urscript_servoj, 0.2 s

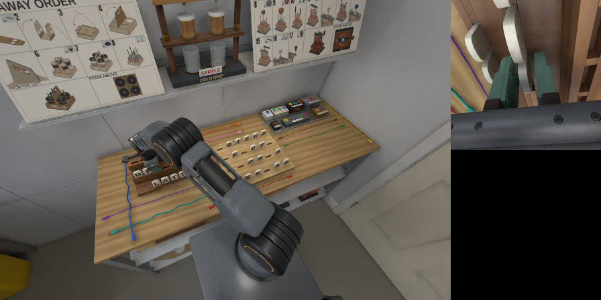R joints -28 60 72 0 48 -63, 560 264 90, 1 0 -100, 100 2 1, 21. Torso joints 543. Base. Camera 10 138 804, 57 -24 -79, -38 -92 0
servoj([-0.4866, 1.0438, 1.2512, -0.0030, 0.8420, -1.0979])
rq_move(197)
set_torso([0.543])
set_base([0.000, 0.000, 0.0000])

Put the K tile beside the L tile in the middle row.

set_base([0.000, 0.000, -0.0003])
